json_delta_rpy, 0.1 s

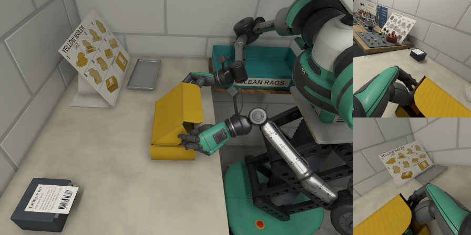R 492 -82 115, 66 49 -57, 60 -80 1, 4, tips 14 36 124, 24 58 126, 6 53 125, -10 43 56, -22 42 50. L 477 138 117, 70 -44 -57, -53 -85 1, 4, tips 15 -37 125, 27 -58 128, 6 -53 125, -10 -43 56, -22 -41 51. Base. Camera 493 626 670, 2 -72 -69, -100 -4 2

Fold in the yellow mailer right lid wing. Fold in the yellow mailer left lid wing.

{"right": {"grip": 0.00, "index": {"index_x": 0.0, "index_y": -1.5, "index_z": -1.1}}, "left": {"grip": 0.00, "middle": {"middle_x": -0.1, "middle_y": 3.8, "middle_z": -2.3}}}
